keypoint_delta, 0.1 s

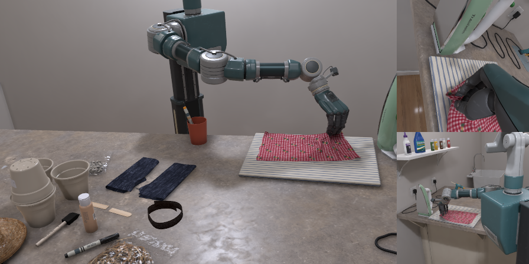R 406 598 1245, 0 100 0, 56 0 -83, 0, tips 15 37 124, 21 50 125, 4 46 125, -13 47 122, -28 49 110. Camera 1558, -4 41 91, 100 10 0

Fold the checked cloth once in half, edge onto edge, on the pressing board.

R499496499497499504502499497t501510497i499494498m500498499r500500500l500500500
